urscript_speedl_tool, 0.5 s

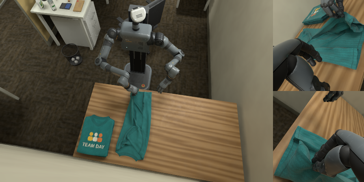R -32 1421 634, -7 100 3, 95 7 -31, 0, tips 15 39 124, 24 50 125, 6 52 125, -13 48 121. L 232 1387 660, -6 100 -4, 71 7 70, 52, tips 17 -13 124, 27 -80 125, 6 -81 124, -16 -81 121. Base. Camera 1557, 0 91 41, 100 0 0

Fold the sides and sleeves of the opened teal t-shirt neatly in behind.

speedl(in_tool([-0.012, 0.003, -0.035, 0.00, 0.00, 0.00]), a=5) # right
rq_move(255) # right
set_thumb([0.000, 0.000, 0.000]) # right
set_index([0.000, 0.000, 0.000]) # right
set_middle([0.000, 0.000, 0.000]) # right
set_ring([0.000, 0.000, 0.000]) # right
speedl(in_tool([0.000, 0.000, 0.000, 0.00, 0.00, 0.00]), a=5) # left
rq_move(117) # left
set_thumb([0.000, 0.000, 0.000]) # left
set_index([0.000, 0.000, 0.000]) # left
set_middle([0.000, 0.000, 0.000]) # left
set_ring([0.000, 0.000, 0.000]) # left
set_base([0.000, 0.000, 0.000])
